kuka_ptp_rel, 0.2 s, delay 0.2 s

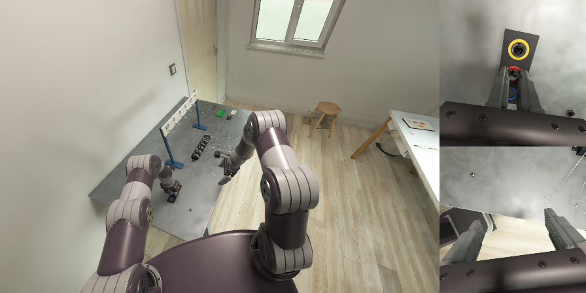R joints 7 29 40 92 66 27 37, 459 -142 1026, 17 40 -90, 96 -27 6, 94. L joints -6 88 -6 75 -1 22 158, 517 140 840, 0 0 -100, -48 -87 0, 17. Torso joints 886. Camera 20 -20 1760, 64 -16 -75, -25 -97 0

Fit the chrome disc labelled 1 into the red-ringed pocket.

L: PTP_REL {A1 -0.01, A2 -0.23, A3 0.04, A4 0.22, A5 0.00, A6 -0.03, A7 0.01}
L: GRIP(32.2)
